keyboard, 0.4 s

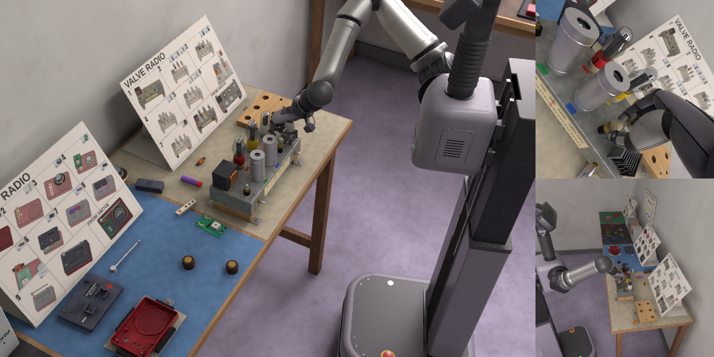R 54 1158 1313, 0 100 0, -95 0 31, 9, tips 13 25 104, 13 55 105, 5 37 61, -8 35 54. Base. Camera 1289, 1 71 71, 100 -1 0

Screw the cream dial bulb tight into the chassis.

> x8 thumb -11 7 0 index 11 -7 0
